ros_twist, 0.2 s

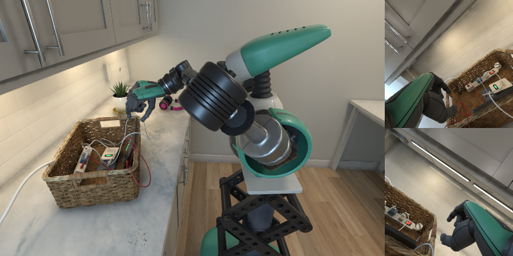R 568 -192 1141, 65 19 -74, 71 20 68, 18, tips 15 24 124, 15 70 125, 6 43 75, -10 40 66, -21 39 59. L 469 73 1187, 35 12 -93, -89 -25 -37, 17, tips 15 -25 124, 15 -69 125, 6 -43 74, -10 -40 66, -22 -39 59. Base. Camera 238 718 1494, 6 -88 -47, -100 -7 1

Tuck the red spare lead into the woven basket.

right_twist: {linear: {x: -0.002, y: 0.001, z: 0.001}, angular: {x: 0.00, y: 0.00, z: 0.00}}
right_gripper: {position: 0.018}
right_thumb: {thumb_x: 0.000, thumb_y: 0.000, thumb_z: 0.000}
right_index: {index_x: 0.000, index_y: 0.000, index_z: 0.000}
right_middle: {middle_x: 0.000, middle_y: 0.000, middle_z: 0.000}
right_ring: {ring_x: 0.000, ring_y: 0.000, ring_z: 0.000}
right_little: {little_x: 0.000, little_y: 0.000, little_z: 0.000}
left_twist: {linear: {x: -0.003, y: 0.002, z: 0.001}, angular: {x: 0.00, y: 0.00, z: 0.00}}
left_gripper: {position: 0.016}
left_thumb: {thumb_x: 0.000, thumb_y: 0.000, thumb_z: 0.000}
left_index: {index_x: 0.000, index_y: 0.000, index_z: 0.000}
left_middle: {middle_x: 0.000, middle_y: 0.000, middle_z: 0.000}
left_ring: {ring_x: 0.000, ring_y: 0.000, ring_z: 0.000}
left_little: {little_x: 0.000, little_y: 0.000, little_z: 0.000}
cmd_vel: {linear: {x: -0.166, y: 0.112}, angular: {z: 0.01}}
